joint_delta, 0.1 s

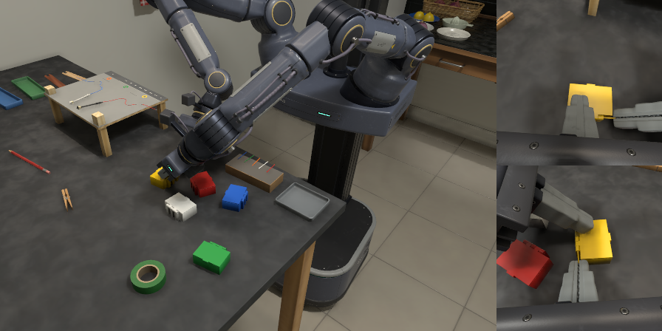R joints 27 63 38 113 34 -51 108, 566 -132 24, 73 6 -69, 8 -100 0, 0. L joints -18 78 -6 51 37 48 86, 628 -135 40, 5 -68 -73, -100 -7 0, 0. Torso joints 497. Camera 1122 426 603, -67 -44 -59, -57 82 2

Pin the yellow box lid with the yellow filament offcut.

R499500500499502501499540 L500502499499499501501501
